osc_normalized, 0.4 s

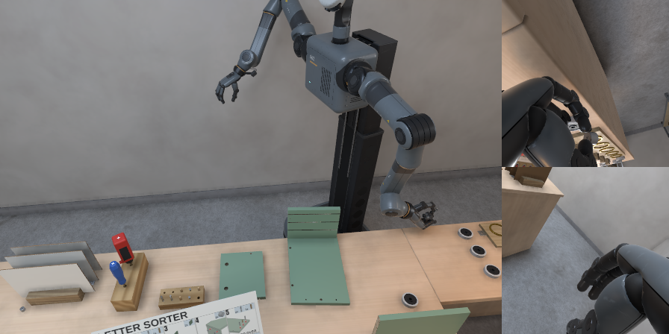R 437 -339 299, 13 0 -99, 99 0 13, 37, tips 17 20 124, 26 73 125, 6 73 125, -15 73 121. L -119 512 80, -99 11 11, 8 -28 96, 2, tips 17 -32 108, 25 -56 109, 6 -44 63, -14 -42 56. Base. Camera 827 1133 1084, -24 -74 -63, -93 36 -6

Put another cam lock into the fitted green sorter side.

[0.000, 0.000, 0.000, 0.000, 0.000, 0.000, 0.23, 0.000, 0.000, 0.000, 0.000, 0.000, 0.000, 0.000, 0.000, 0.000, 0.000, 0.000, 0.000, 0.234, -0.056, -0.006, -0.451, 0.235, -0.556, 1.00, 0.000, 0.000, 0.000, 0.000, 0.000, 0.000, 0.000, 0.000, 0.000, 0.000, 0.000, 0.000, 0.000, 0.000, 0.000]
